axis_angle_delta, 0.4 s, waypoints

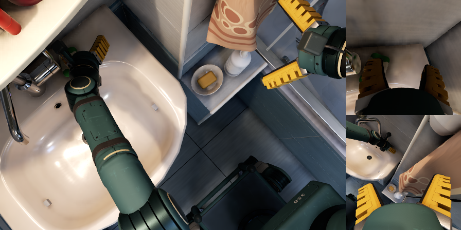R 508 -203 641, 73 25 -64, 60 -69 41, 87. L 831 28 300, 65 -37 -66, -34 -92 17, 71. Camera 491 31 1171, 7 -7 -100, -67 -74 0

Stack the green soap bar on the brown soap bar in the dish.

right position: 0.0 0.0 0.0
left position: 0.7 -0.2 -1.6; rotation: -0.01 -0.84 0.54 0.2; gripper: 7.0
